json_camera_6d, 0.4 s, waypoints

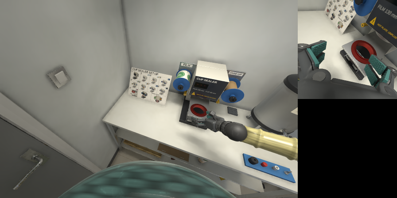R 340 121 734, -29 -14 95, 93 -27 25, 112. Base. Camera 841, 0 -70 -72
{"arm": {"position": [0.340, 0.121, 0.734], "rotation": [-0.218, -0.954, -0.208, 0.930, -0.268, 0.251], "gripper": 0.112}, "base": [0.000, 0.000, 0.000]}

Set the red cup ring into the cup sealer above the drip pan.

{"done": true}
